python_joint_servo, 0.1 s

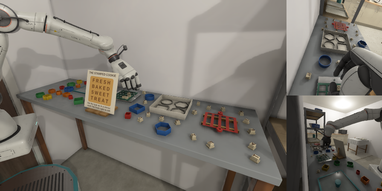R joints -4 22 90 -52 61 87, 744 -33 880, 25 18 -95, 26 -96 -12, 8, tips 24 45 155, 25 88 157, 9 62 103, -14 58 93, -31 56 84. Torso joints 355. Base. Camera 434 -803 1189, 41 82 -39, 89 -45 -2
arm.servo_j([-0.074, 0.390, 1.570, -0.901, 1.062, 1.524])
arm.gripper.move(0.008)
arm.move_thumb(0.024, 0.045, 0.155)
arm.move_index(0.025, 0.088, 0.157)
arm.move_middle(0.009, 0.062, 0.103)
arm.move_ring(-0.014, 0.058, 0.093)
arm.move_little(-0.031, 0.056, 0.084)
torso.move(0.355)
base.move(0.000, 0.000, 0.000)

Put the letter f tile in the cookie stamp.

arm.servo_j([-0.003, 0.401, 1.567, -0.680, 0.790, 1.228])
arm.move_index(0.024, 0.088, 0.156)
arm.move_middle(0.009, 0.062, 0.106)
arm.move_ring(-0.014, 0.057, 0.094)
arm.move_little(-0.030, 0.056, 0.085)
